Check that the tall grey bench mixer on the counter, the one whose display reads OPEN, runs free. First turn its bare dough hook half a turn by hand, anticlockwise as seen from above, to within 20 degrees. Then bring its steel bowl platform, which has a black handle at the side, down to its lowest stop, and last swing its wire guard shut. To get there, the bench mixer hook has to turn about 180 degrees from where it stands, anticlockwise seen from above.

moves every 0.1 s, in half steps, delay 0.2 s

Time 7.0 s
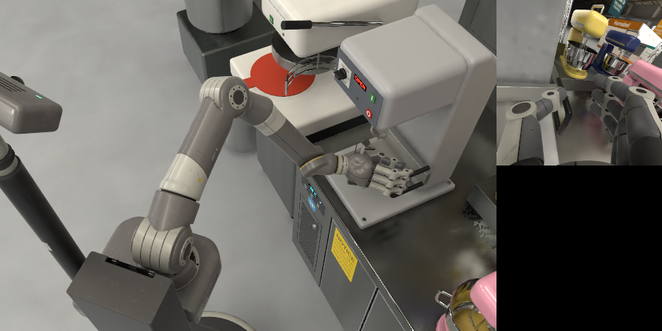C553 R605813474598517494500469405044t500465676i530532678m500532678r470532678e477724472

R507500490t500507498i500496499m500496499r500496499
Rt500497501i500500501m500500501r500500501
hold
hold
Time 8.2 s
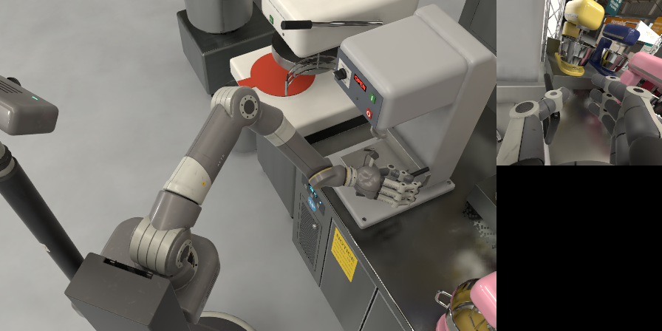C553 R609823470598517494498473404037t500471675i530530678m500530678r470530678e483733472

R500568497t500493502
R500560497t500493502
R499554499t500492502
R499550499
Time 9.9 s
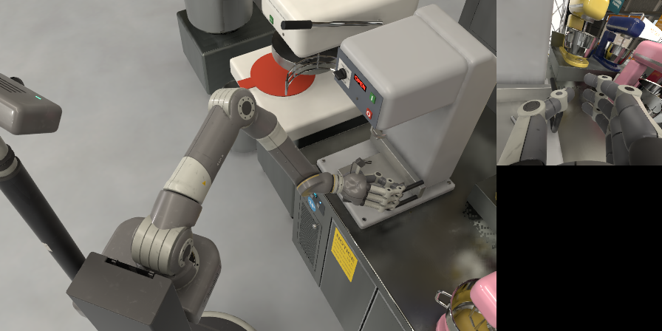C553 R595828473598518497501476403013t500480676i530516678m500516678r470516678e474730476

R406478553516500499500t500506498i500497499m500497499r500497499
R412476561516500499500t500507497i500496499m500496499r500496499
R417478570516500499500t500498501i500501500m500501500r500501500
R423476575516500499500t500497502i500502501m500502501r500502501e452472499
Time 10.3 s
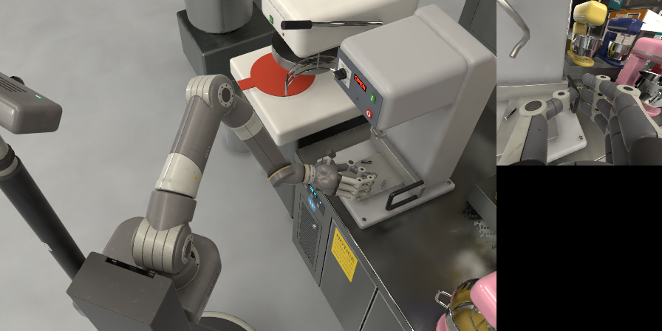C553 R574824483598518500502488401005t500485674i530513677m500513677r470513677e460722478

R425474578516500499500e458474497
R428474578516500499500e458478497
R428474578514500500500
R428474578514498500500
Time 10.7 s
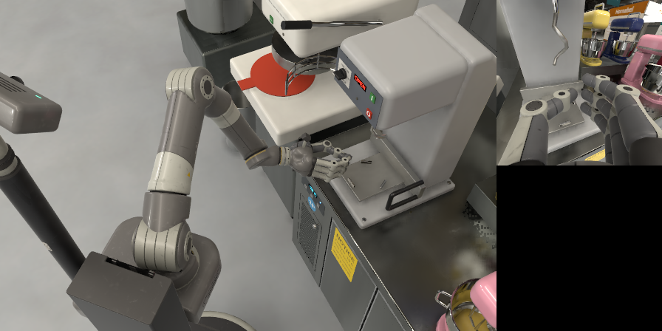C553 R559819498598517502503498400006t500484675i530514678m500514678r470514678e452718478

R428474578516498499500
R428476578516500499500
R427474580516500499500e469496500
R428474578516500499500
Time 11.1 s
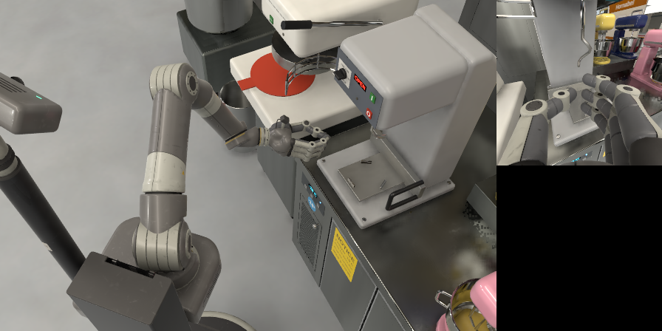C553 R541813517598516505503511401007t500483676i530514678m500514678r470514678e440715477

R430474577516498499500
R428476578514498500500
R428474578514498500500
R428472578516500499500
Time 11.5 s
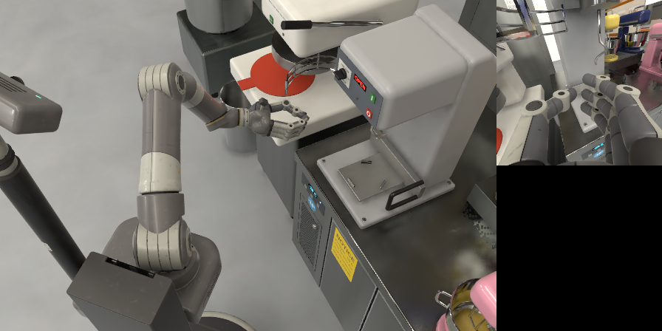C553 R525807534599515508504523403007t500483676i530514678m500514678r470514678e433715478

R441462577516500499500
R461450577513498499500e493506501
R489436566510498499500
R518428553506498500500
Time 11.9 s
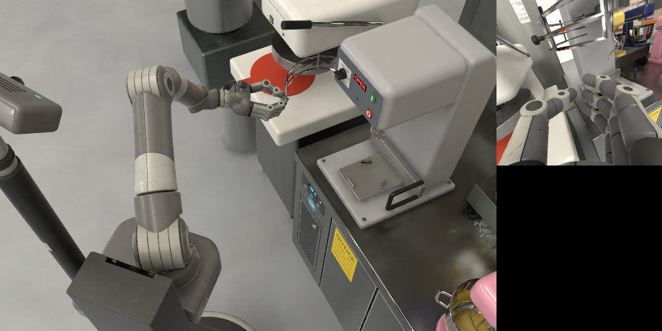C553 R511799552599514509504533406007t500483676i530514678m500514678r470514678e428718479

R529432539503498500500
R532444524
R524466513
R511486506
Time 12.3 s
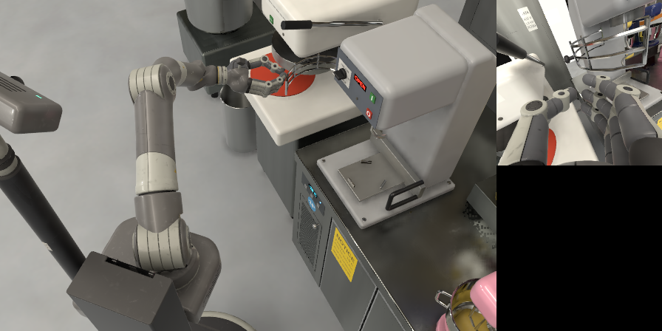C553 R513786562598514510504537407007t500483676i530514678m500514678r470514678e430716478

hold
hold
R505500476497500500500
R506500449494500500500
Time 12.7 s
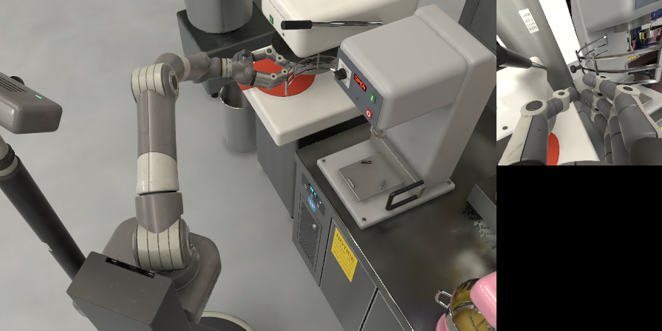C553 R516782564598514511505537407007t500483676i530514678m500514678r470514678e432715478

R498498426487498498500
R488498411482498498500
R493498401479498498500i500504502e492440460
R503498397479498498500i500506502e498444460
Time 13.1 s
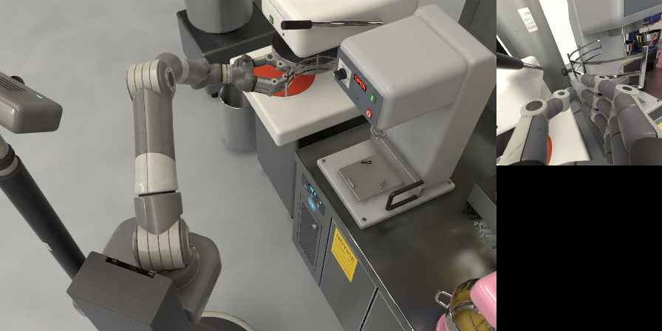C553 R516782554598514511506532405007t500483676i530511677m500514678r470514678e430708474

R515500396479500498500i500507503e500450463
R524500396477500497500i500509503e503456466
R534498400477500497500i500510504
R544498402477500497500i500511504
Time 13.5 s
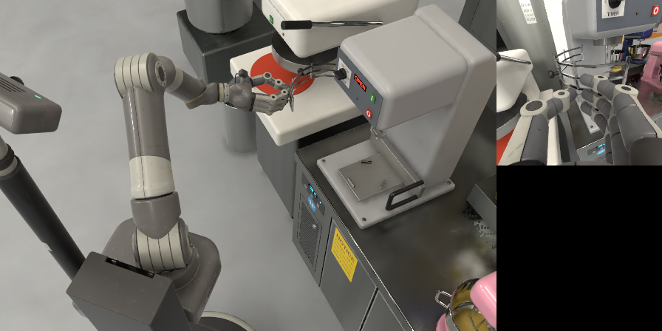C553 R515782533598514512509516402008t500483676i530509676m500514678r470514678e428695465

R555498405476498498500i500511505
R563498410476498498500
R573498417476498498500i500508504
R576500423476498498500i500504502
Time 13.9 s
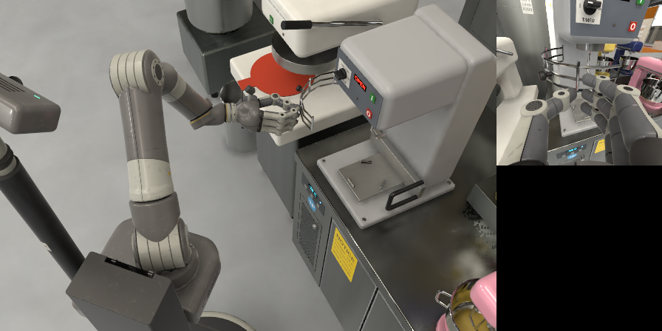C553 R523781509598513512512496401008t500483676i530516678m500514678r470514678e431686457

R583500430476500498500i500496498e540490489
R587502437476498498500t500496501i500494497
R586502447476498498500t500495502
R578500457479498498500t500494503i500497499
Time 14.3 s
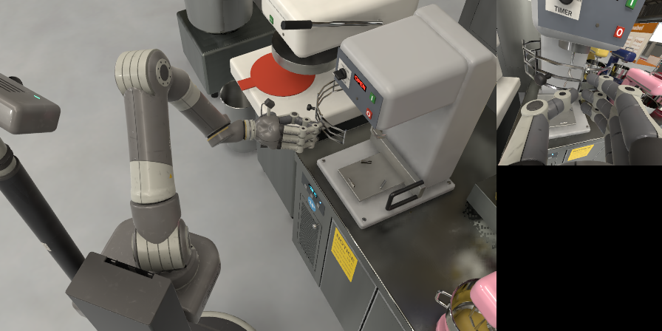C553 R537781494598514511514480403004t500487674i530521681m500514678r470514678e436684455

R570500468484498498500t500493503
R561500477487498498500i500499500
R551500484t500494502
R544502488t500494502
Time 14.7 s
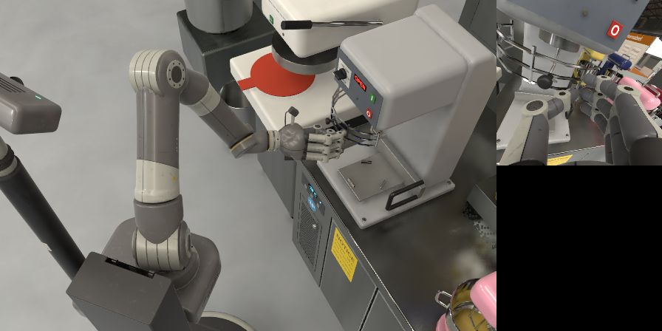C553 R553781484598514511515466407005t500485675i530515678m500514678r470514678e443684455

R538502491t500494502
R535500493
R530500496t500495502e523502500
R525500497
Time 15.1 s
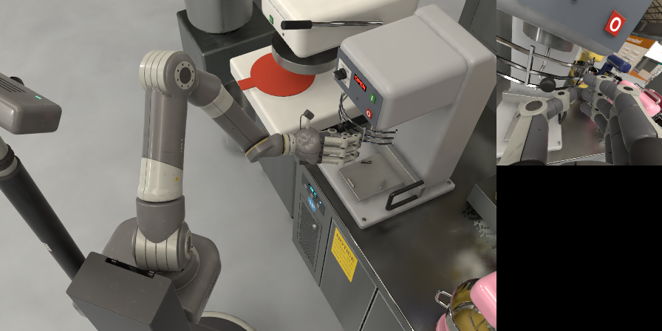C553 R563781481598514511515463408008t500483676i530515678m500514678r470514678e448686456

R524502499
R524502499t500497501
R524500499t500499500
R525500500
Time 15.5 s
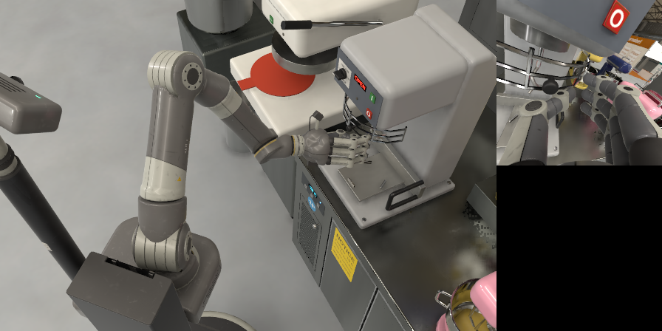C553 R569781480598514511515463408009t500482676i530515678m500514678r470514678e452687457

R518502502
Rt500495502
hold
Rt500493503
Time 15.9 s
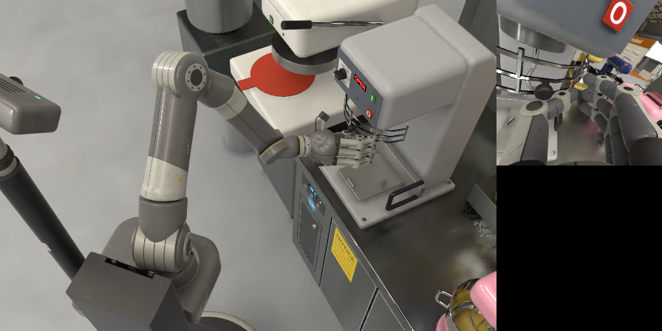C553 R572781479598514511516463408005t500486675i530515678m500514678r470514678e454688457

R503502503t500488503i500504500m500505500r500505500
R487506501t500477503i500512500m500513500r500513500
R465514498t500470502i500518500m500518500r500518500
R439522498t500459499i500519500m500520500r500520500
R424524493t500465498i500526500m500522501r500522501
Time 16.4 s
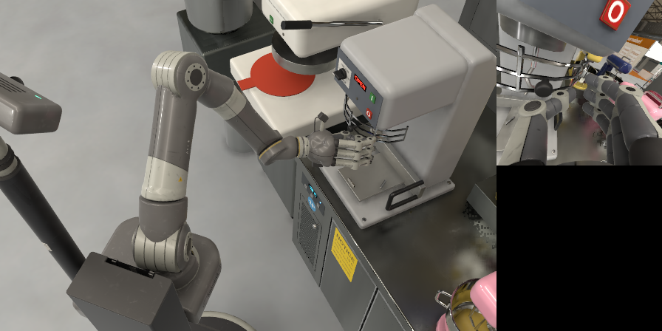C553 R570781478598514511515463408019t500479676i530521678m500521678r470521678e453688457

R418526488t500483499m500520500r500520500e465502507
R424526485t500497500i500514500e467504507
R439522489e473504507
R458514494
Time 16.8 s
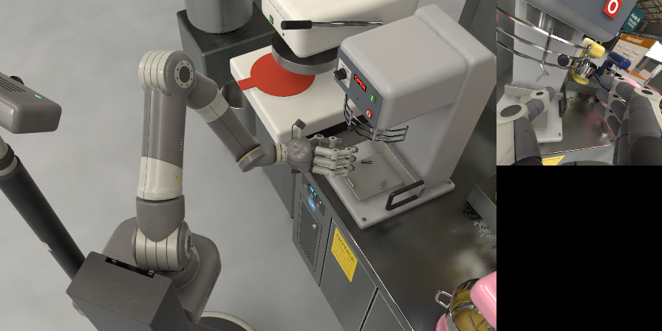C553 R552788477598514511516463408080t500444676i530548678m500547678r470547678e444688459

R477508497t500502500
R493502498m500501500r500501500
hold
hold
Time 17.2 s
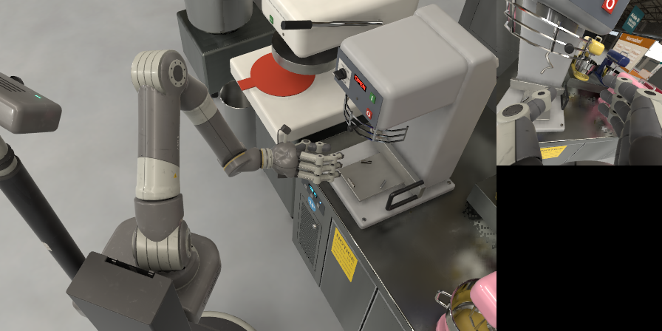C553 R546790476598514511516463408080t500446676i530550678m500550678r470550678e441689459

R501500499
hold
hold
hold
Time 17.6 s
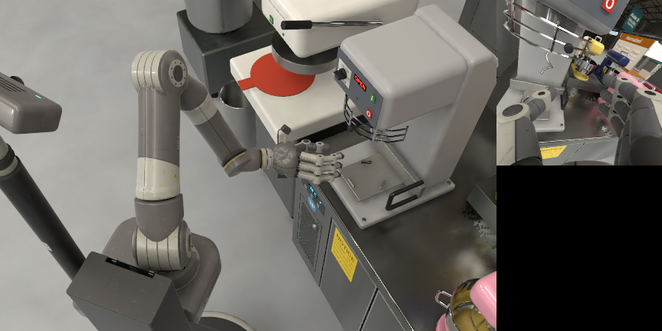C553 R546790476598514511515463408080t500447676i530550678m500550678r470550678e441689459

hold
hold
hold
hold
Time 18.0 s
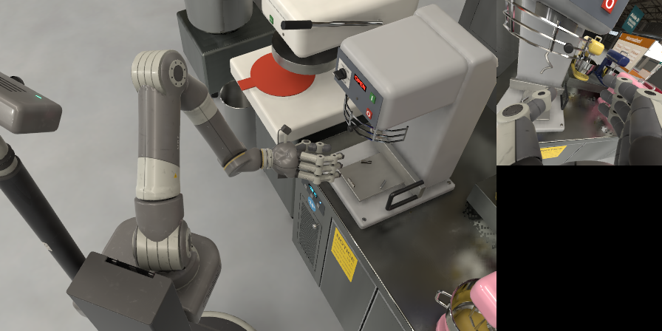C553 R546790476598514511515463408080t500447676i530550678m500550678r470550678e442689459

done
